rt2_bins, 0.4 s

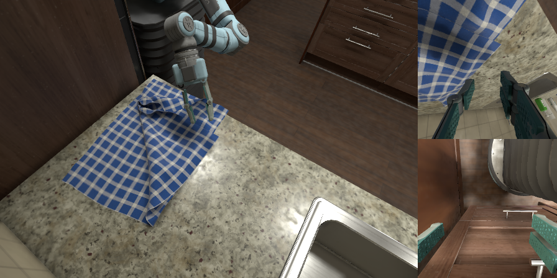R 222 -252 737, 0 0 -100, 0 100 0, 120. L 414 534 1010, 37 56 -74, -63 74 24, 40. Camera 747 768 1527, -46 -28 -85, -57 82 3

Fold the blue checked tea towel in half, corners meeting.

0 128 128 128 128 128 128 0 129 144 123 123 104 178 170
